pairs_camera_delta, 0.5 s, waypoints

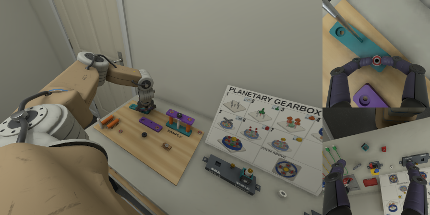R 389 218 110, 0 78 62, -67 -46 58, 126, tips 0 -74 146, 0 74 147. L -100 18 819, -12 37 92, 97 -14 18, 15, tips 0 17 130, 0 -15 131. Base. Head 48 39. Camera 548, 0 -78 -63

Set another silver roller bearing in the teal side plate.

R: position x=+0 y=+0 z=+0 | L: position x=+0 y=+1 z=+1 rotation rx=+0.0 ry=+0.1 rz=+0.0 grip=+12 thumb thumb_x=+0 thumb_y=+5 thumb_z=+0 index index_x=+0 index_y=-6 index_z=+0 | base forward=+0 left=+0 turn_left=+0.0
